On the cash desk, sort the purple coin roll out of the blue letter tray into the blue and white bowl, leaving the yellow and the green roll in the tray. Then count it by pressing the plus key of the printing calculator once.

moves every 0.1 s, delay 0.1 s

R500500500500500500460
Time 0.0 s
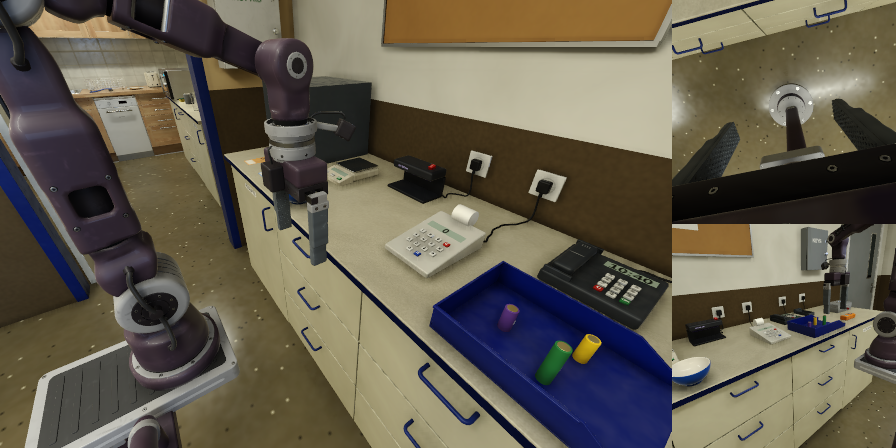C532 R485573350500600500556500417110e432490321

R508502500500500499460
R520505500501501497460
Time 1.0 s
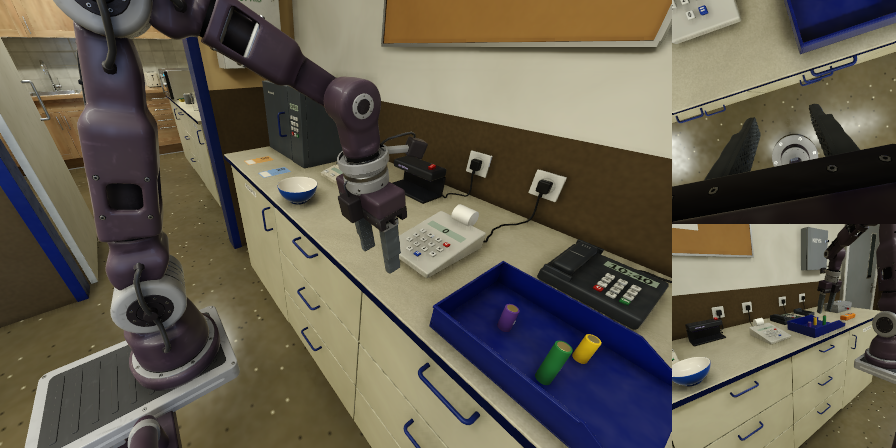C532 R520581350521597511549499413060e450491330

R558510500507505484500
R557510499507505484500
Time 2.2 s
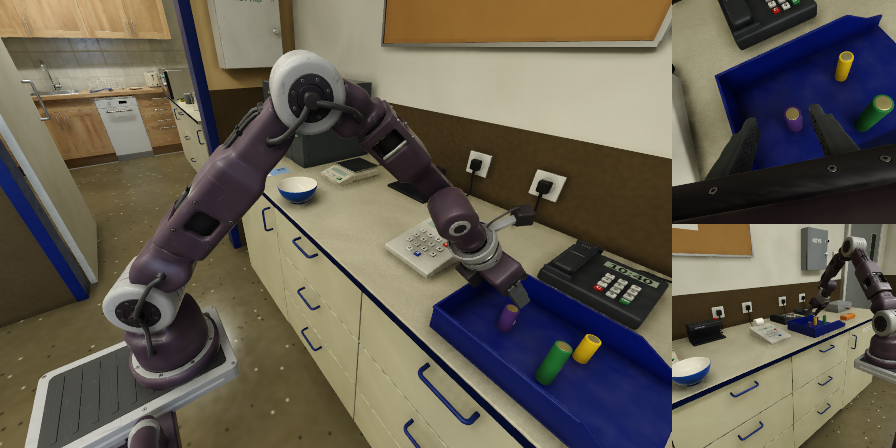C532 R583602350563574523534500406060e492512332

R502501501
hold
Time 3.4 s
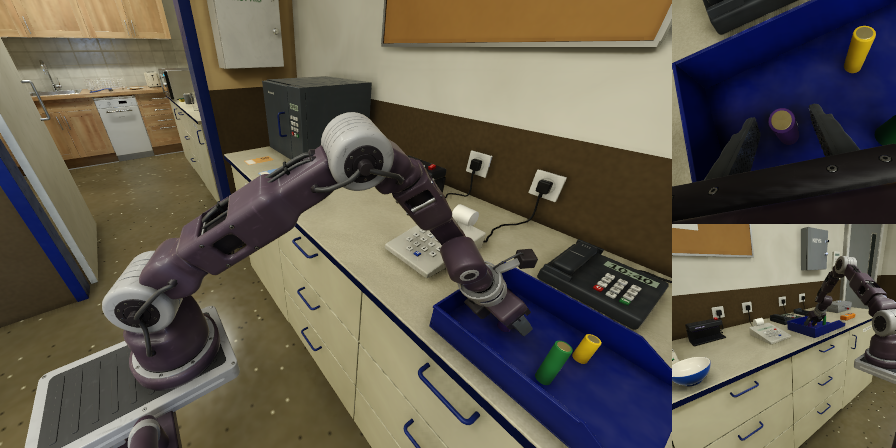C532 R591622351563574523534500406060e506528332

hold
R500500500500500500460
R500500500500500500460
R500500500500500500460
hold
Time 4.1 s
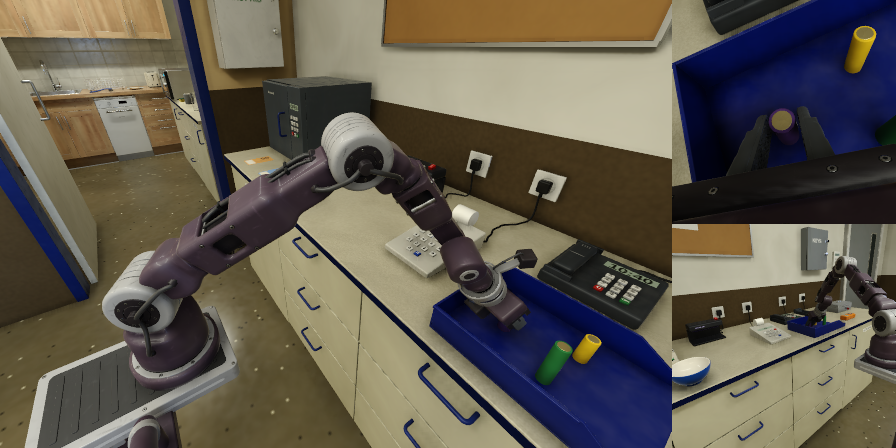C532 R591622351563574523534500406025e506528332

hold
hold
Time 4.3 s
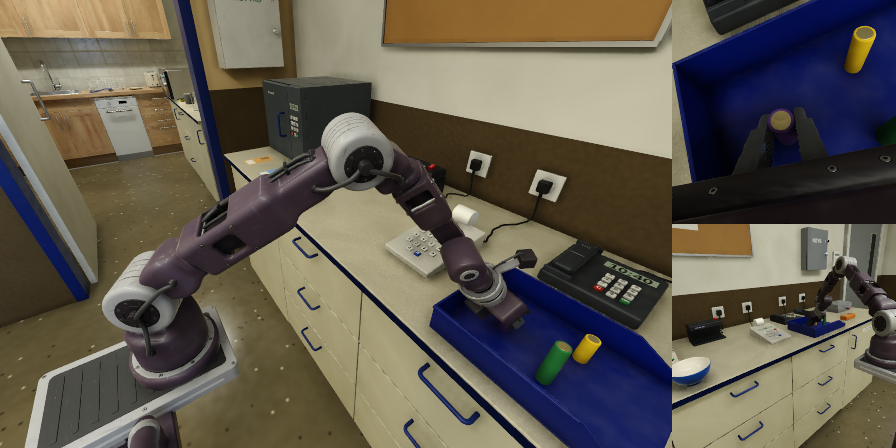C532 R591622351563574523534500406025e506528332

R499492499
R496479498
R493463498
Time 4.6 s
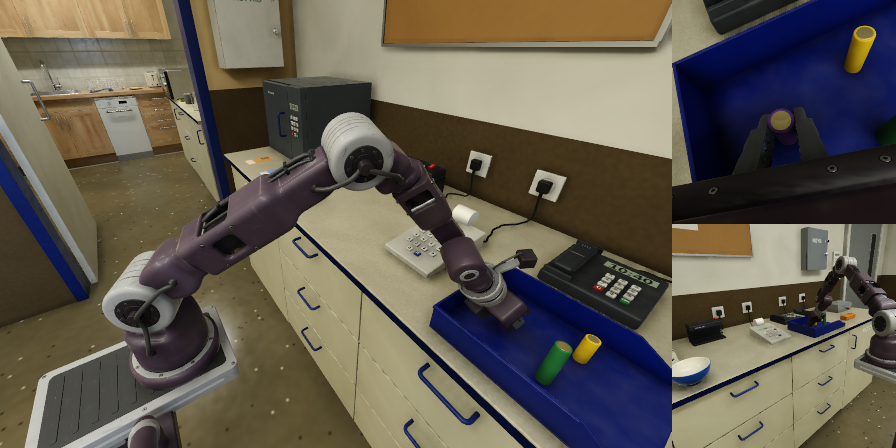C532 R591621351563574523534500406025e505527332

R490451499
R483449506500499500500
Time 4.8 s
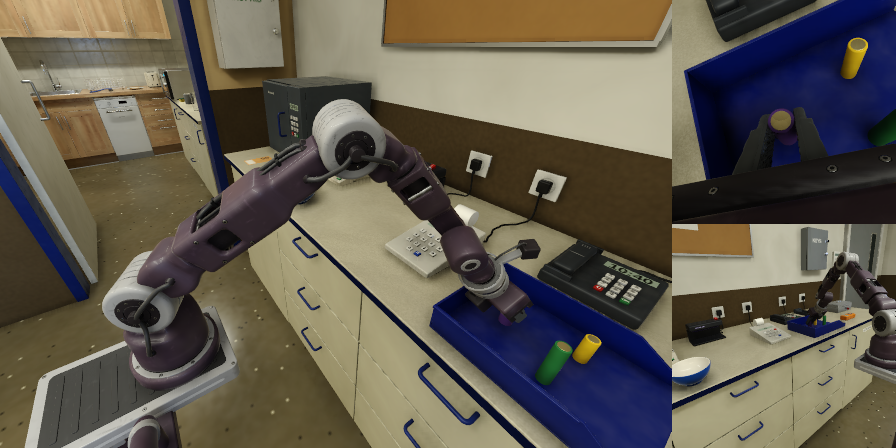C532 R590614351563574523534500406025e502523332

R474457519500498500500
R467471532500497500500
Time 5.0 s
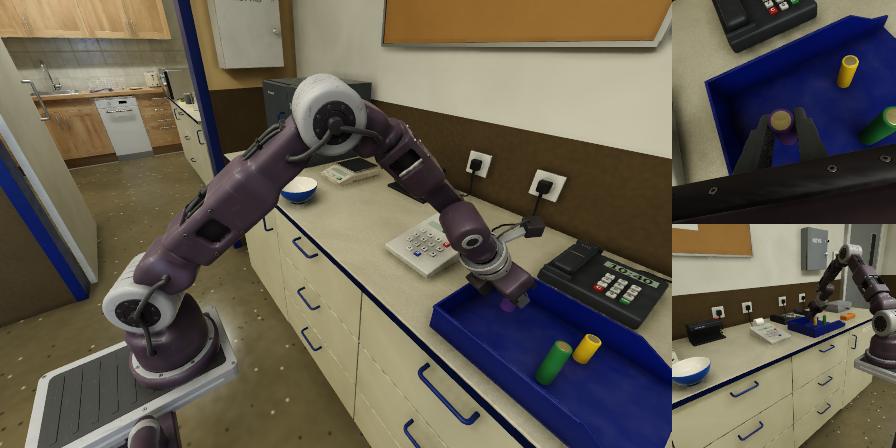C532 R588606351563574523534500406025e496516333

R463486541500495500500
R461496546500493500500
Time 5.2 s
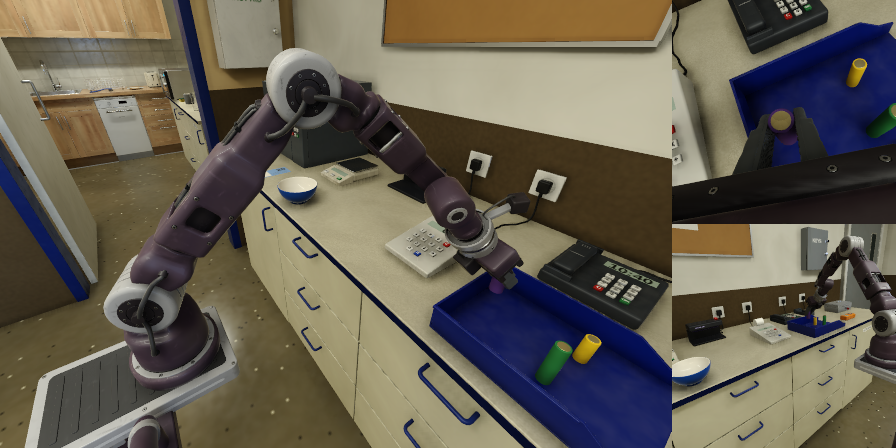C532 R580597357563574524536500407025e489510336

R460500548500492500500
R460500547500491501500
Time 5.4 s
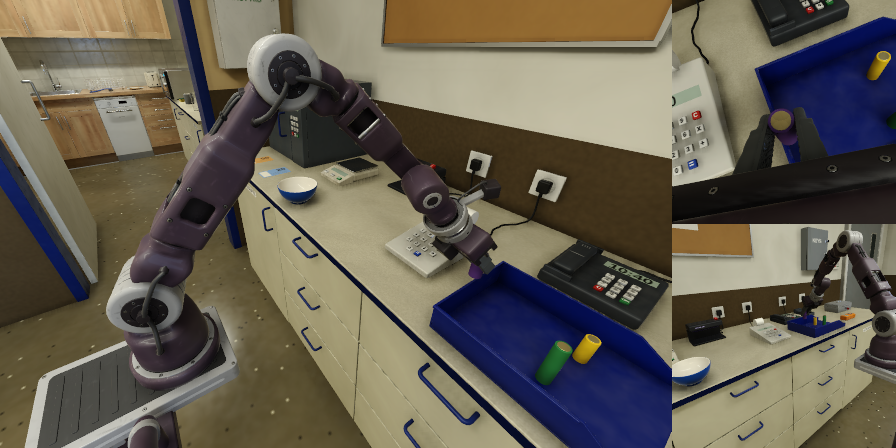C532 R573596366562574527540500409025e484507341

R460500547500490501500
R460500547500490501500
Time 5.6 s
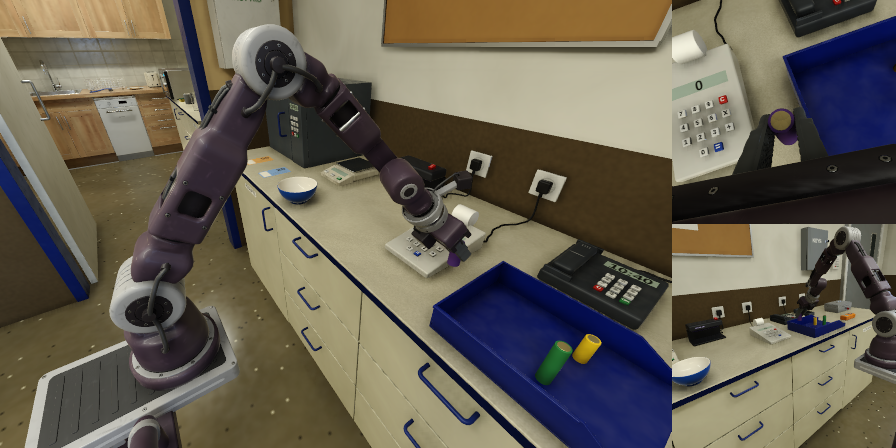C532 R565596376560574530546499411025e479506346

R460500548501489500500
R460500547501489500500
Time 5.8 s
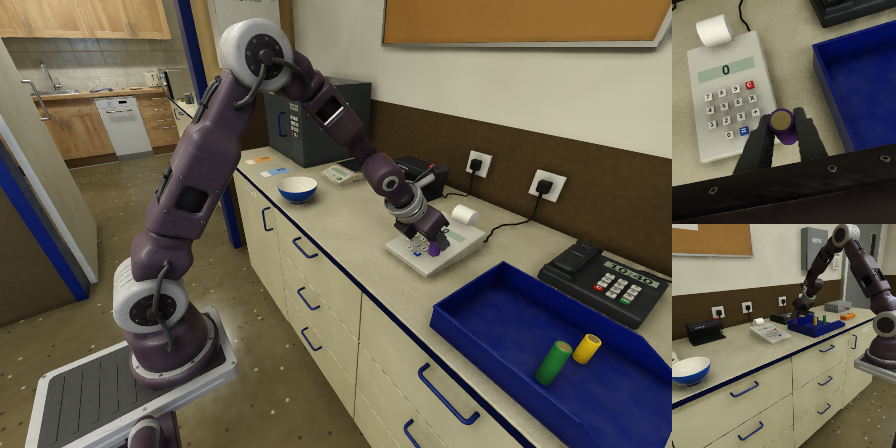C532 R559596383558574533550500414025e475504349

R460499547500488500500
R460499547500488501500
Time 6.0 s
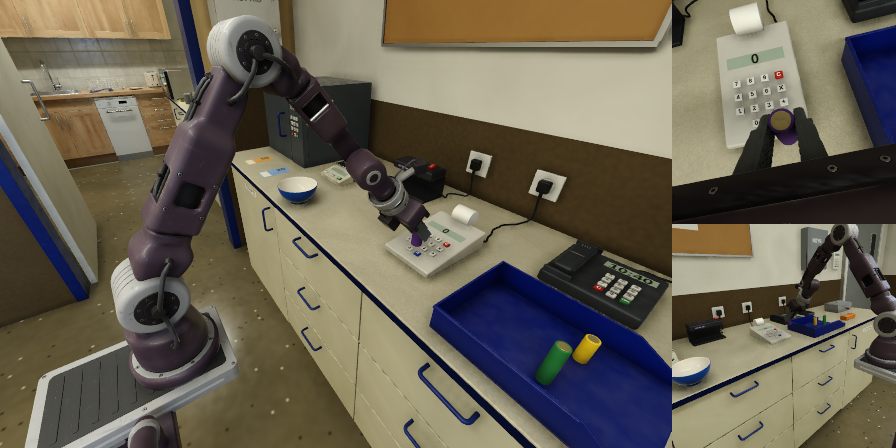C532 R551596392556574538556500417025e471503352

R460500546500488501500
R459500547500488500500
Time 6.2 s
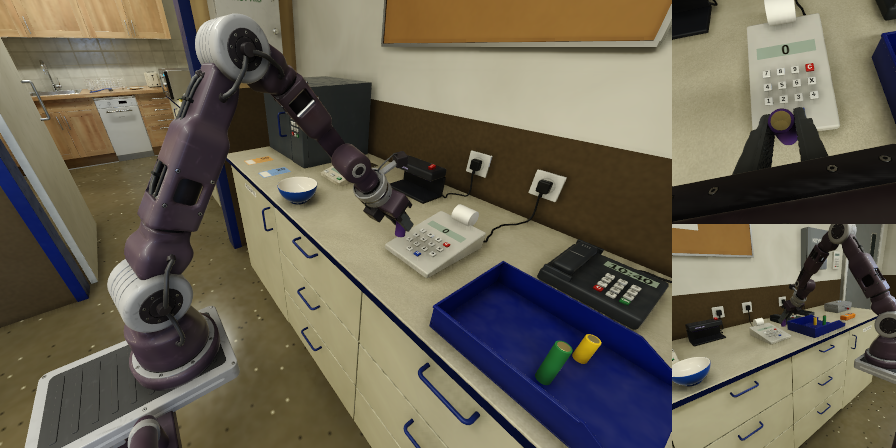C532 R543596402553574542563499422025e467503356

R459500547500488500500
R460499547501488500500
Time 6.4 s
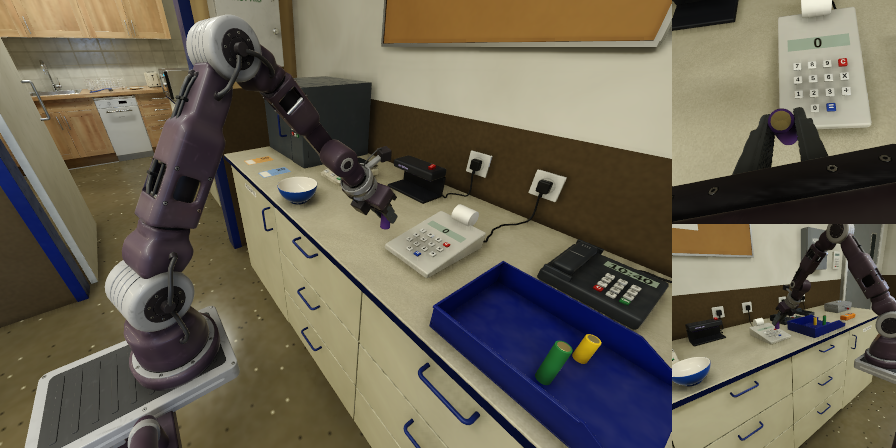C532 R534596411549574546569500428025e463503360

R460499546501488500500
R460499546501488500500
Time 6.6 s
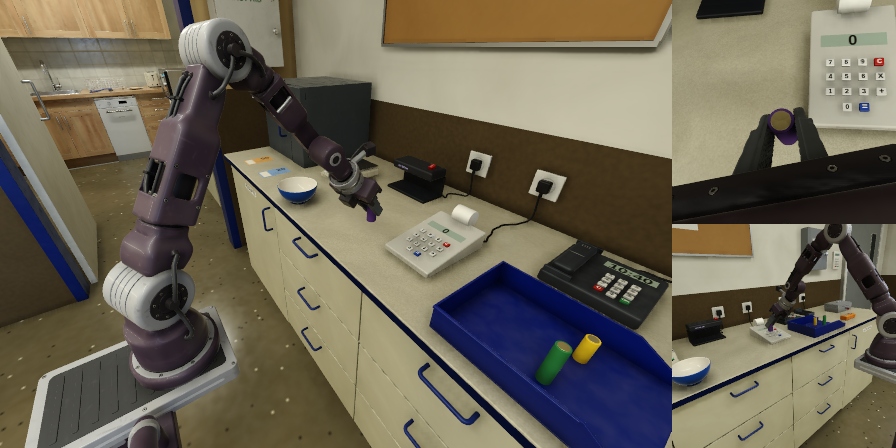C532 R524596423544574551576500435025e459504363

R460499546500488500500
R460499546500488500500
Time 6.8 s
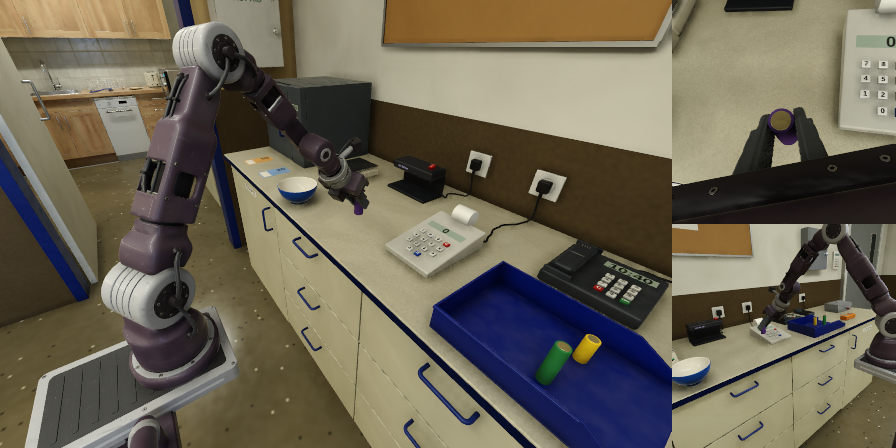C532 R516596433540574555581500442025e455505367

R459499547500489500500
R460500545501490500500
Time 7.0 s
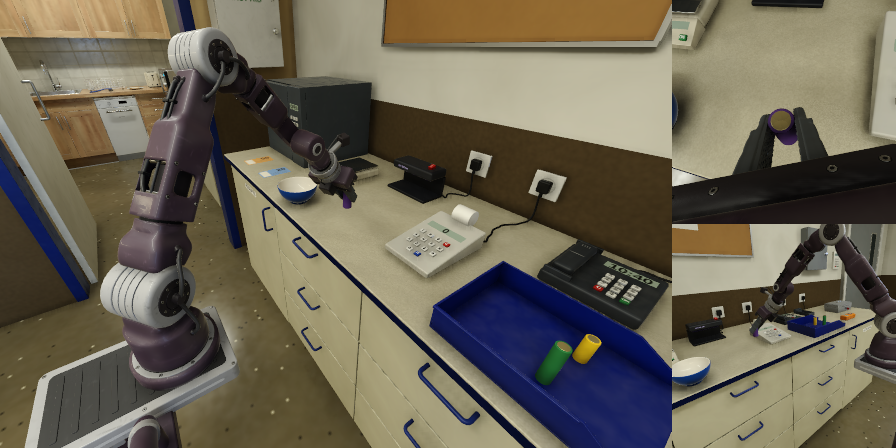C532 R508596442535574557586499449025e452506371

R460499546501490500500
R460499546501490500500
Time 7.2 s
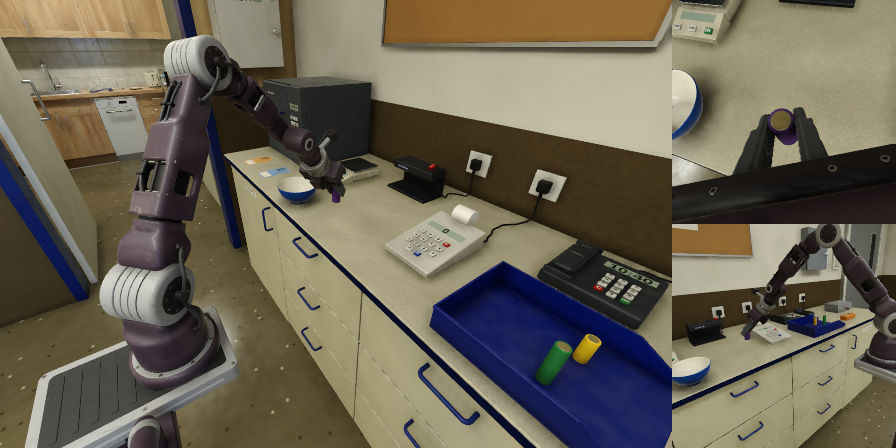C532 R502596449532574559588499453025e448509375

R460499546500491500500
R461499545500492500500
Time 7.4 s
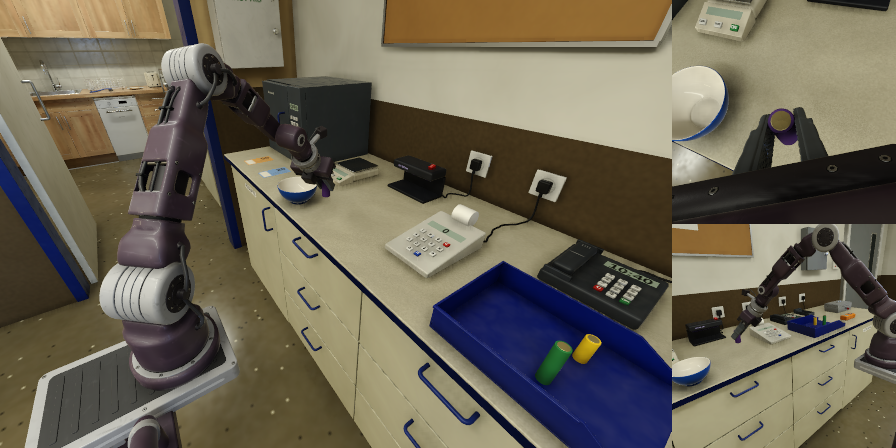C532 R491596461527574562592500461025e444511379

R461499545501493501500
R461500544501495501500
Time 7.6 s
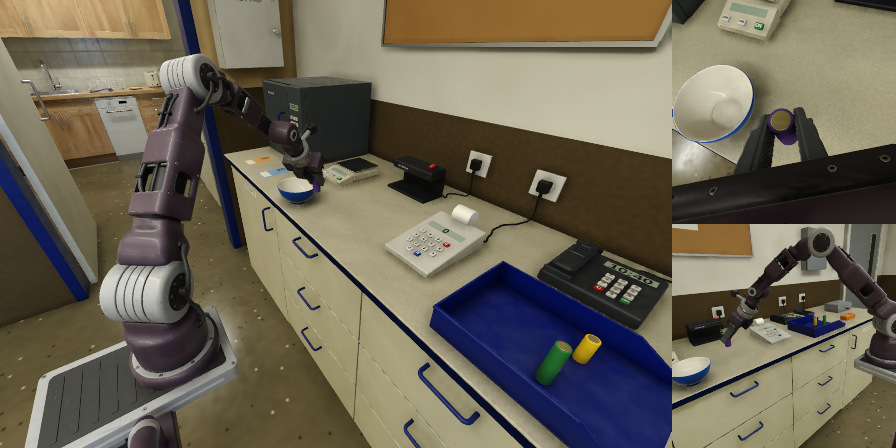C532 R485596468524574563594499465025e440515383

R461501545501497500500
R466503541
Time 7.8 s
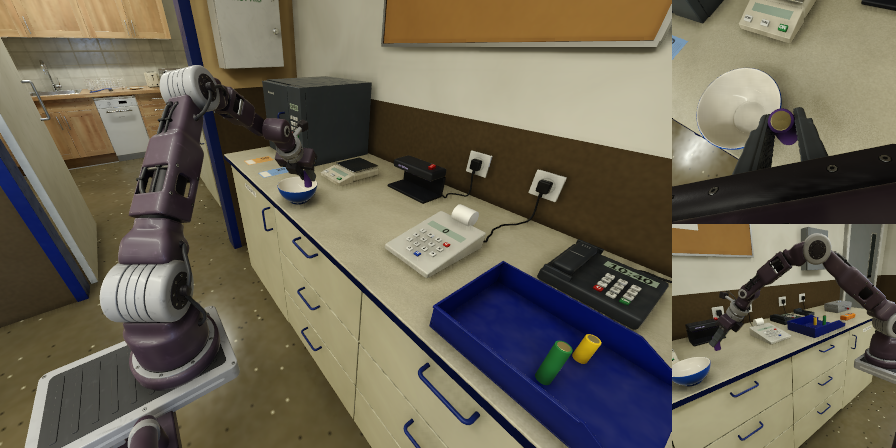C532 R475596479520574564595500470025e436520387

R475507534501499500500e492526518
R484507523e500518512
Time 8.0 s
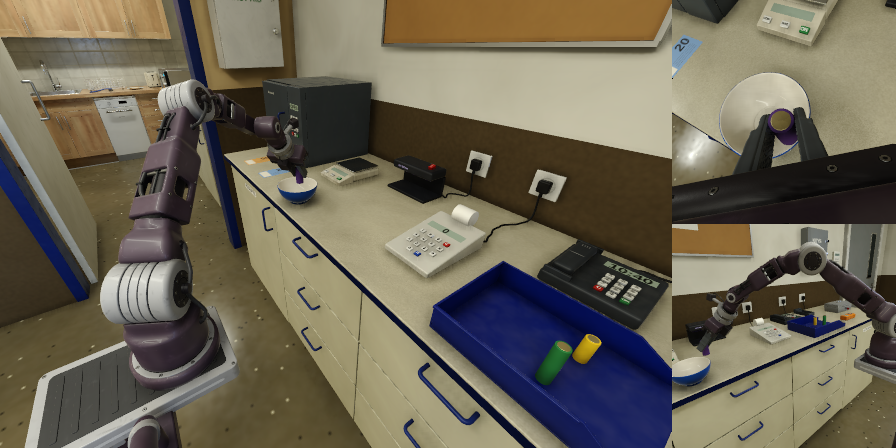C532 R470597486520574564596500471025e431526392

R494504512e503508505
hold
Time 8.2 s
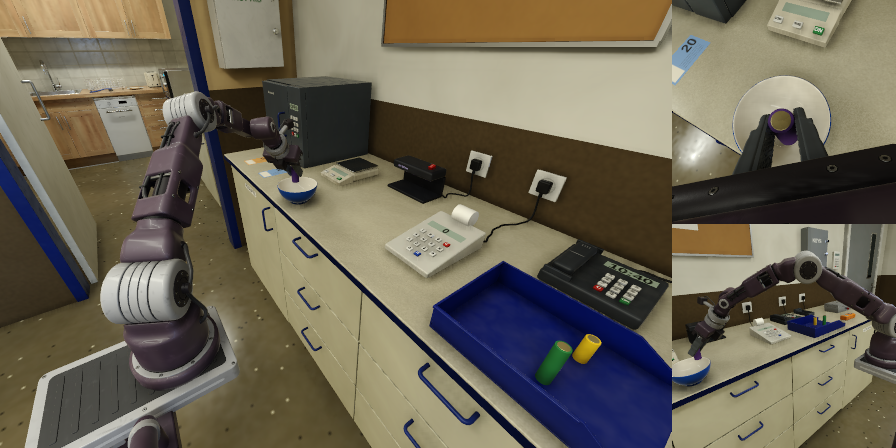C532 R464599493519574564596500471025e431530395

hold
hold
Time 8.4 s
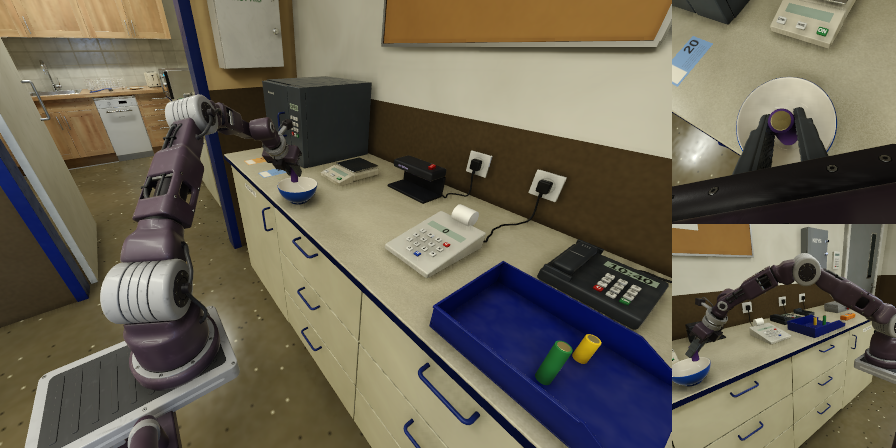C532 R464599494519574565596500471025e431531395

hold
hold
R500511504
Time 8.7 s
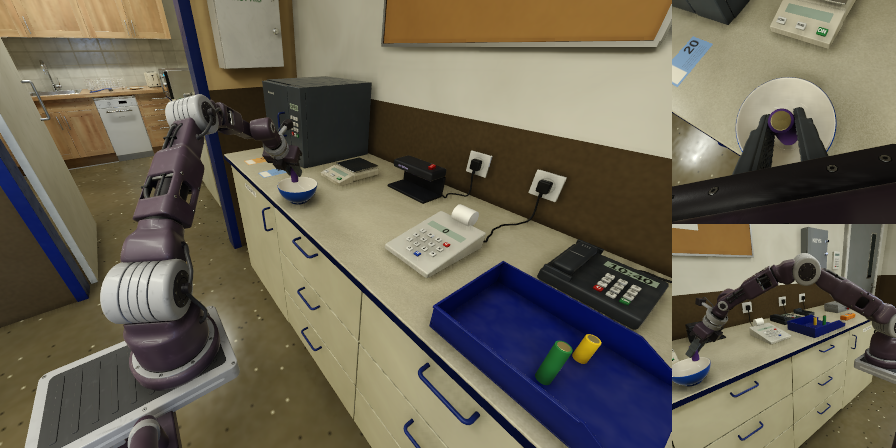C532 R464599494519574565596500471025e431531395

R499523508
R500533511
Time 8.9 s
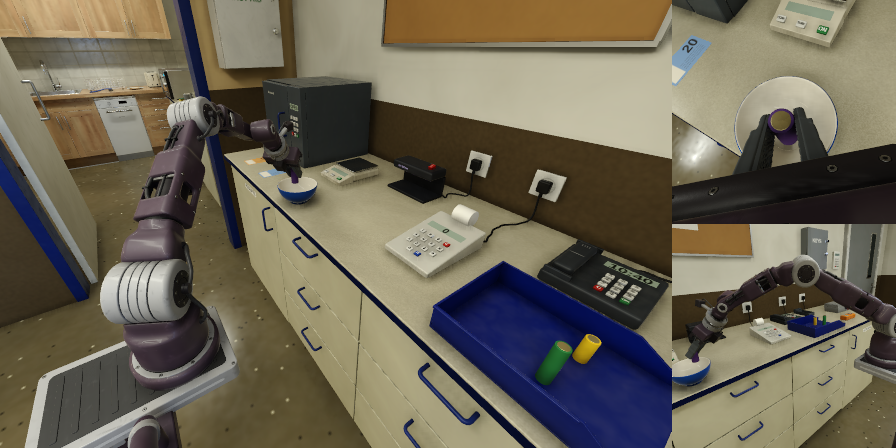C532 R464602495519574564596500471025e431532396

R500535512
R502533512
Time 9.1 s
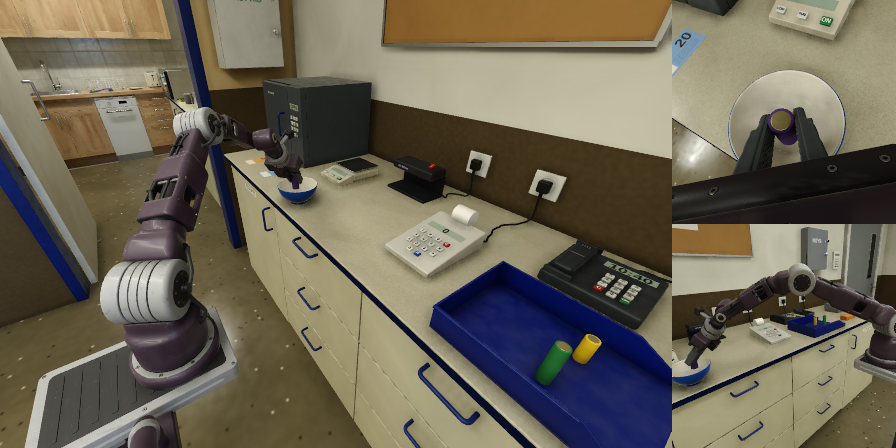C532 R464609498519574564596500471025e431537399

R502528510
R502521507
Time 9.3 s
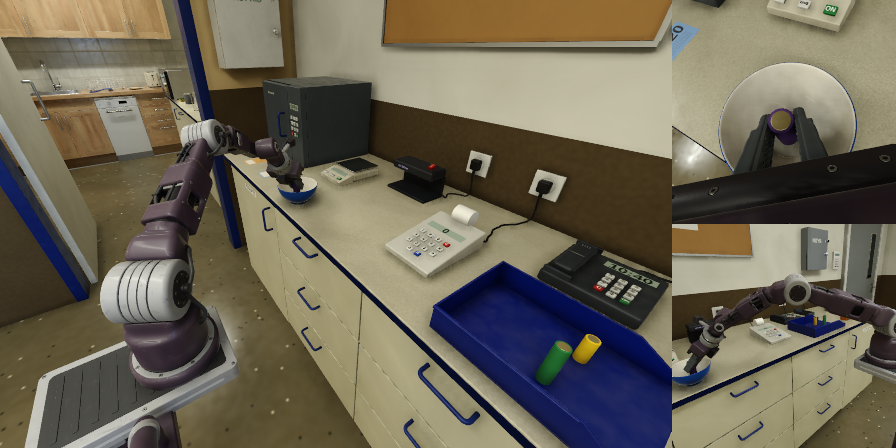C532 R464616500519574564596500471025e432544401

R502514505
R501507503
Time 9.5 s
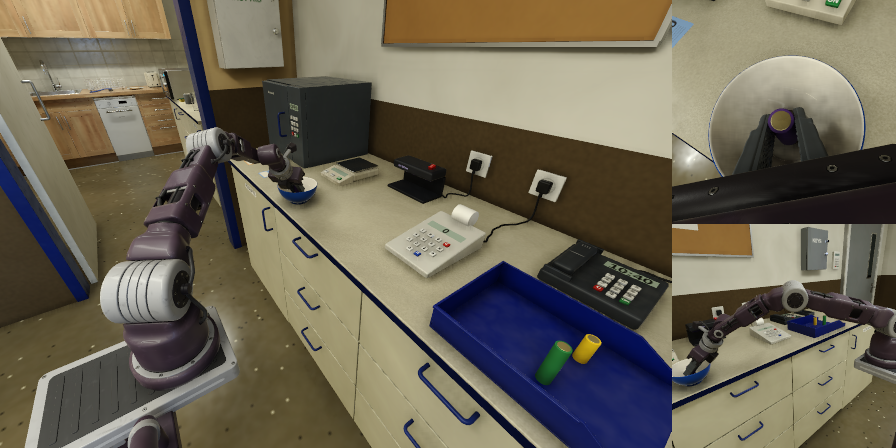C532 R465620501519574565596500471025e432548403

hold
hold
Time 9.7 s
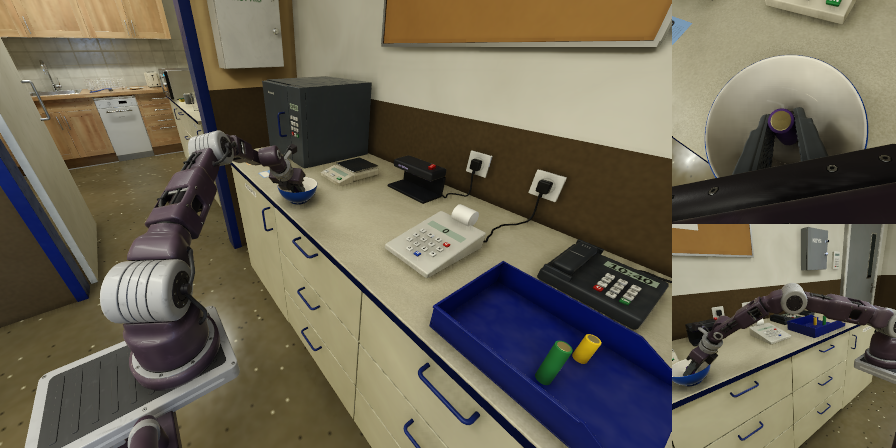C532 R465620502519574565596500471025e433550404

R500502500500500500519
hold
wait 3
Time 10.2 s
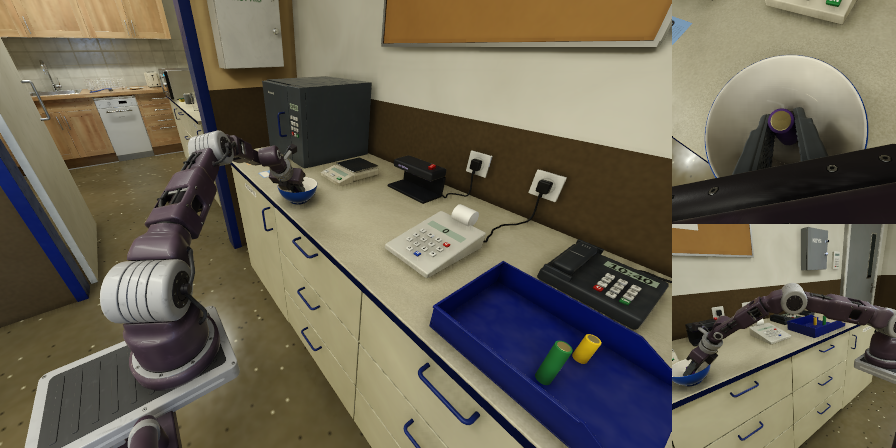C532 R465621502519574565596500471031e433550404

hold
R500498499
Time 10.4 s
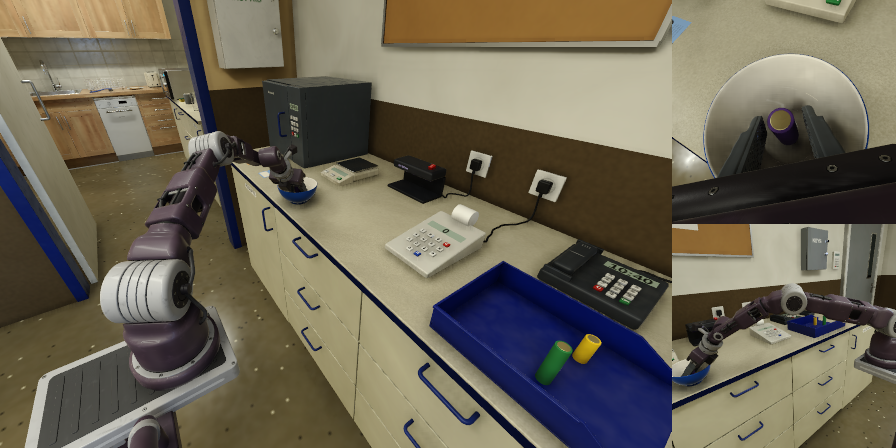C532 R465621502519574565596500471044e433550404

R498487495
R497473490
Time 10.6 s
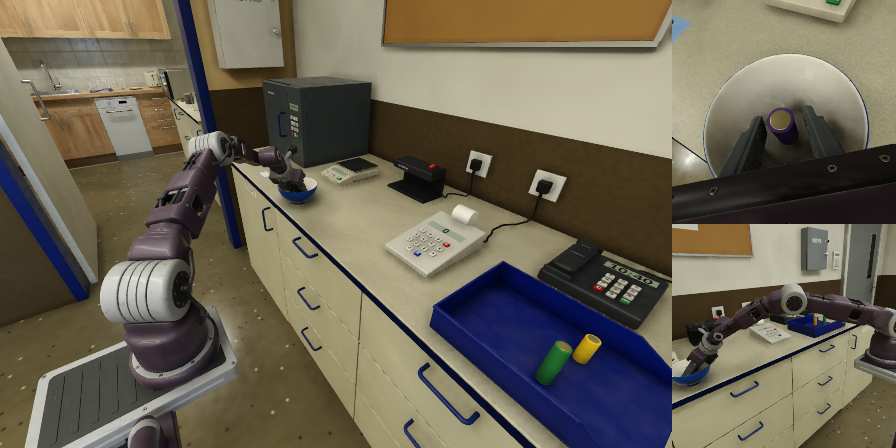C532 R465621502519574565596500471044e433550404

R496459484
R498452480
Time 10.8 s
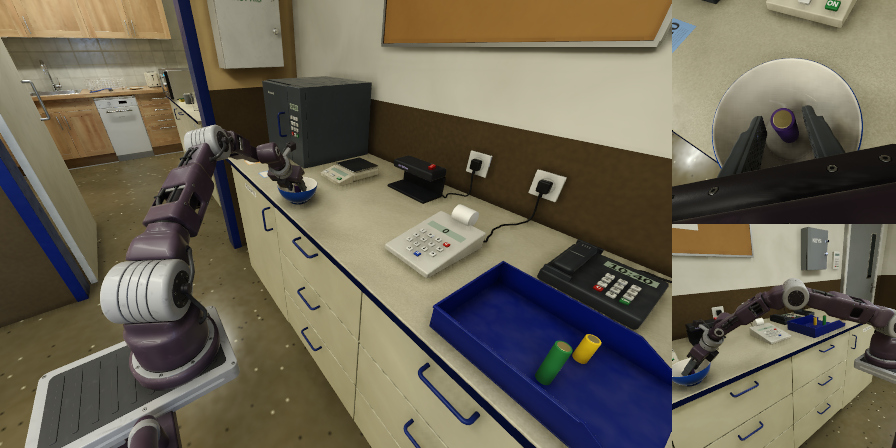C532 R464616500519574565596500471044e432545402

R507455472499501501500
R520465466497503501500
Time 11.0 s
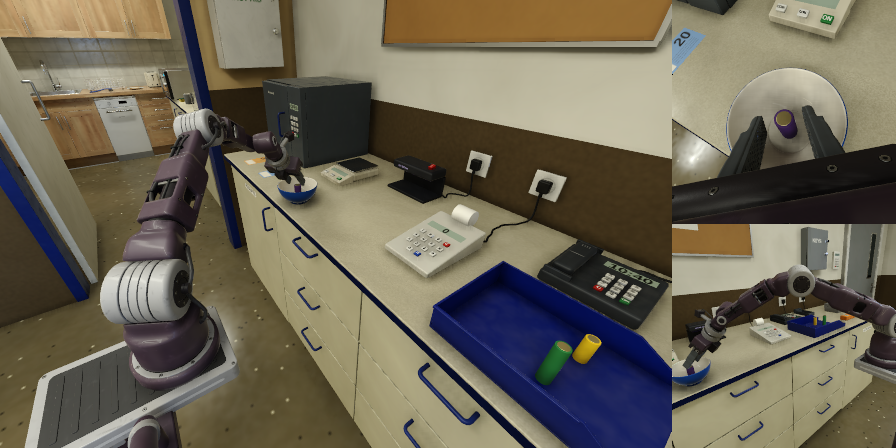C532 R464606496519573565596500471044e431536398

R534480461496505502500
R542493459495507503500
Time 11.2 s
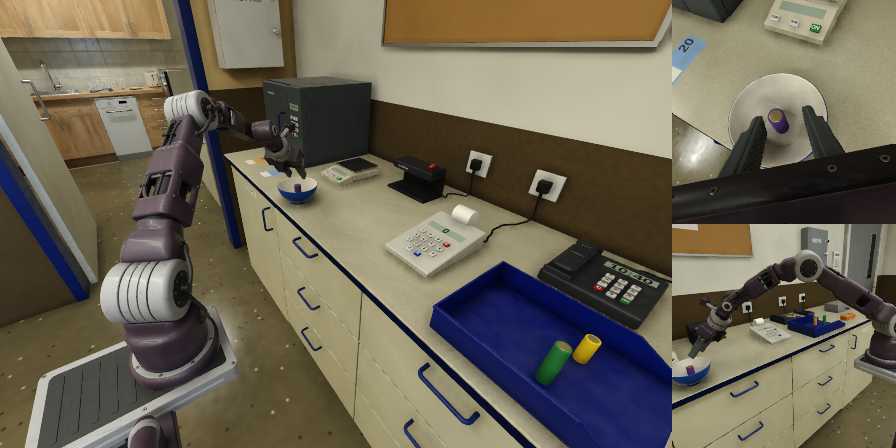C532 R467599490520574564595501470044e432527393

R546501459494508504500
R546502458494509504500
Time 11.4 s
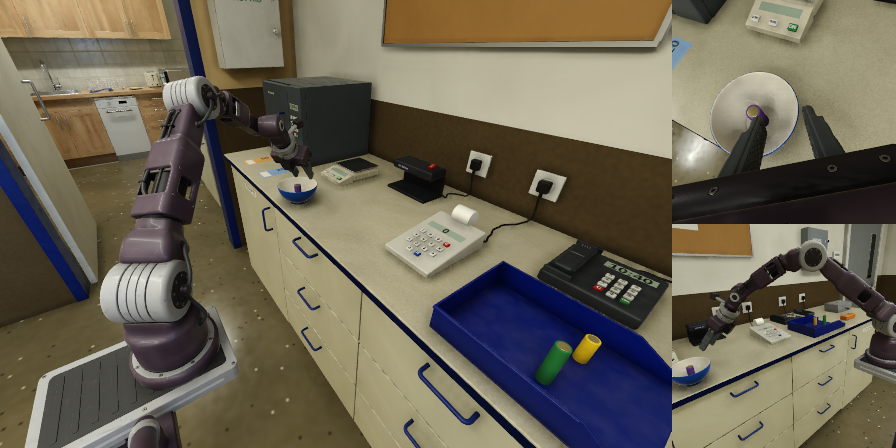C532 R475597482521576561594502466044e437522389

R547502458493511505500
R546502459493511505500
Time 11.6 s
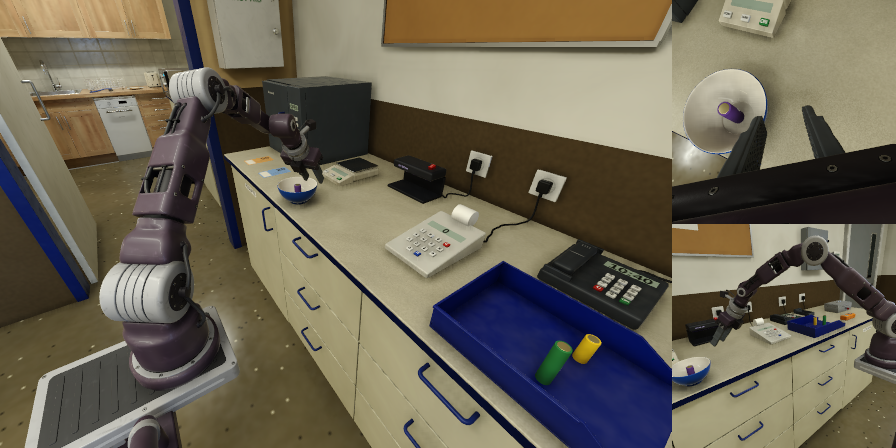C532 R484597473522579557592503460044e442518386

R546502459492511505500e527493488
R547502458492512505500
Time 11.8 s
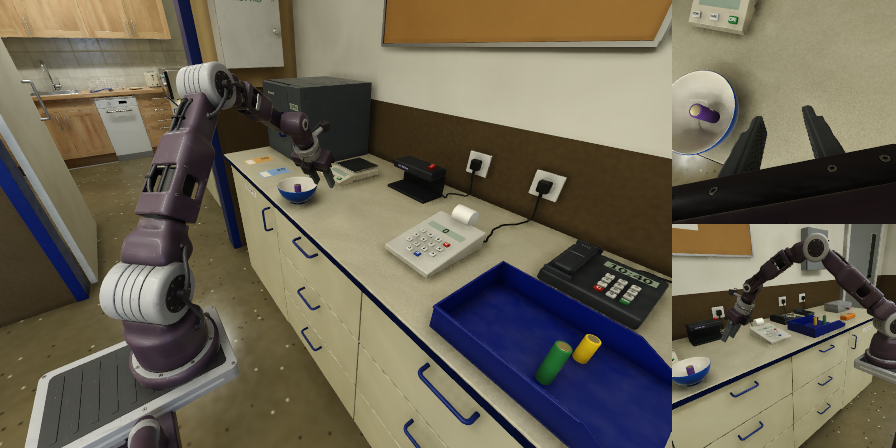C532 R491597467523582553589504455044e447516383

R546501458492512505500
R546501458492512505500
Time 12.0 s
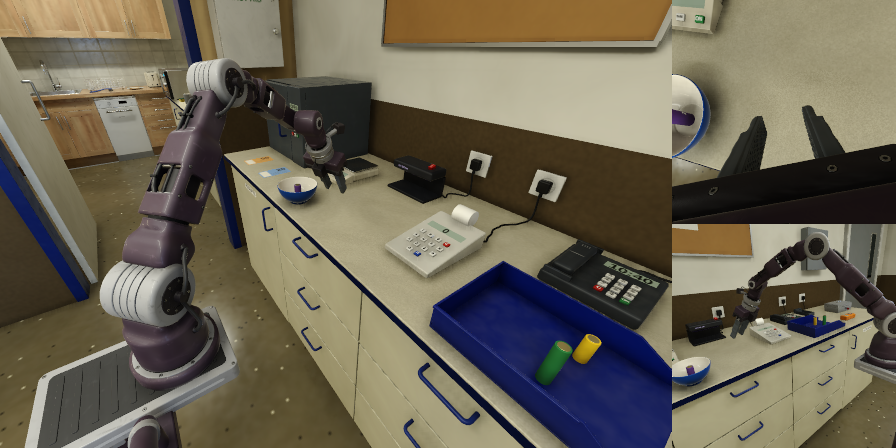C532 R503598456524586545584505446044e453515381

R545501459493512504500
R545501459493512504500
